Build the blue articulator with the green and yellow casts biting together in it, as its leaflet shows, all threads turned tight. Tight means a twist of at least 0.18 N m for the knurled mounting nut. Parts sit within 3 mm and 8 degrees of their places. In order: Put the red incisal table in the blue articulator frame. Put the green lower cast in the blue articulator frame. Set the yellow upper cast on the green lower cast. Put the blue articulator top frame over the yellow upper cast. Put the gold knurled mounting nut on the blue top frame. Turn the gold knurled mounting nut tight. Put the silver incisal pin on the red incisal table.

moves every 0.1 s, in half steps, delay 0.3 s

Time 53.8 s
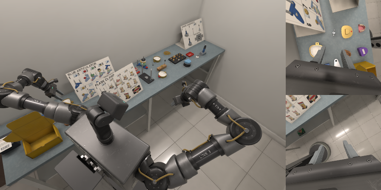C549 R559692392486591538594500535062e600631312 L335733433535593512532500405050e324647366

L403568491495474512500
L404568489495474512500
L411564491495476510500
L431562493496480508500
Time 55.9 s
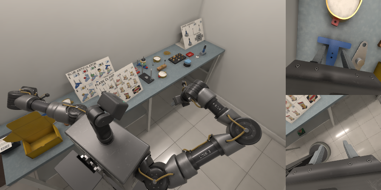C549 R559692392486591538594500535062e600631312 L298773429517598514562500422050e322670378

L500510500
L500504500
hold
L500500500500500500460
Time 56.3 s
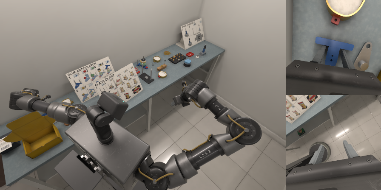C549 R559692392486591538594500535062e600631312 L298776429517598514562500422050e322672379

L500498500500500500460
L500500500500500500460
L500500500500500500460
L499500498500500500490
L499500498500500500490
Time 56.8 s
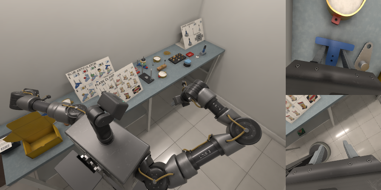C549 R559692392486591538594500535062e600631312 L298776429517598514562500422038e322672379

L500500500500500500490
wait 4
L500494500
L500488500
L499476498
L502466499
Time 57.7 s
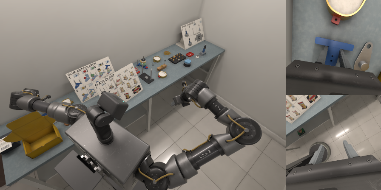C549 R559692392486591538594500535062e600631312 L298776429517598514562500422036e322672379

L508450501499492498500
L518434509499480498500
L526416515500470500500e496462461
L532404520500464500500e497462456
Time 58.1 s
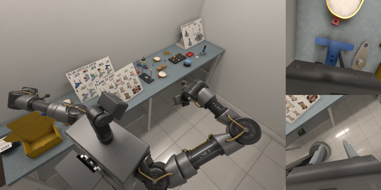C549 R559692392486591538594500535062e600631312 L299770429517598514563500423036e322668377

L537400521500462500500
L542400525500462500500
L546406529500462500500
L547410531499462498500
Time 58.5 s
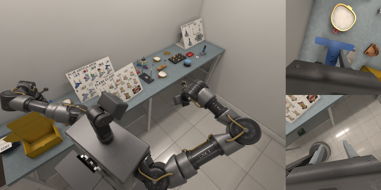C549 R559692392486591538594500535062e600631312 L305752433513598517580500439036e322660369

L547410534500460497500
L550410534502460499500
L551412535500460500500e514454514
L553414534500462500500e522436520
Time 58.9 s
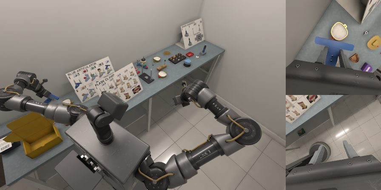C549 R559692392486591538594500535062e600631312 L313734439508598520593500462036e323653367

L554416536500462500500e529426525
L557416536502460499500e533426527
L555418534502460499500e539426530
L554418533500462500500e540432532
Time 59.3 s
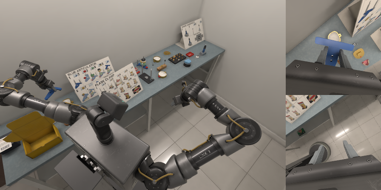C549 R559692392486591538594500535062e600631312 L323717446502598521599500488036e327641370

L551424530500464500500e544434531
L549434527500468497500e542442528
L535450520500476497500
L523468512500484500500
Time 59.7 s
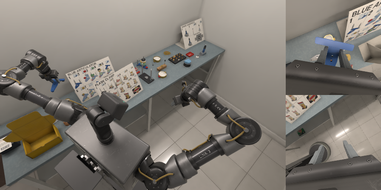C549 R559692392486591538594500535062e600631312 L334701452497598521599500514036e334628376

L508486504
hold
L499498498
hold
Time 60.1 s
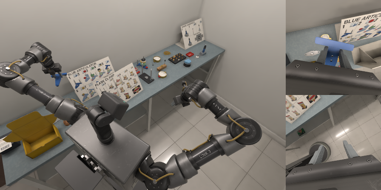C549 R559692392486591538594500535062e600631312 L340694455494598521596500527036e339622379

hold
hold
hold
B504500497
B512500492
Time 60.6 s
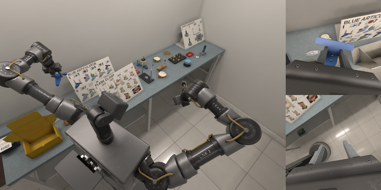C549 R559692392486591538594500535062e600631312 L340694455494598521596500527036e339622379

B522500486
B531499481
B539499476
L508500506 B546499472
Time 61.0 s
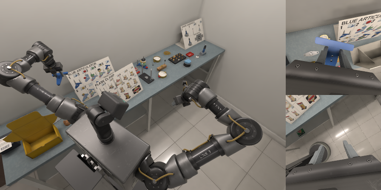C549 R562691393487591539594500533062e602631313 L344694460495598521597499525036e343622385

R504502499 B553499468
B559498463
B564498460
B569497458
